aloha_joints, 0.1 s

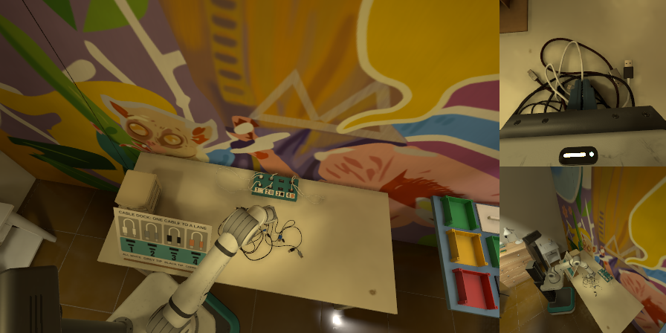R joints 1 58 95 37 52 30, 560 99 764, -27 48 -84, 87 50 0, 1. Torso joints 511. Base. Camera 173 -166 2194, 41 26 -87, 62 -78 6
[0.012, 1.007, 1.660, 0.643, 0.908, 0.525, 0.01, 0.511, 0.000, 0.000, 0.000]

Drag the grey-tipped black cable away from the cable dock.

[0.010, 1.005, 1.664, 0.645, 0.906, 0.524, 0.00, 0.511, 0.000, 0.000, 0.000]
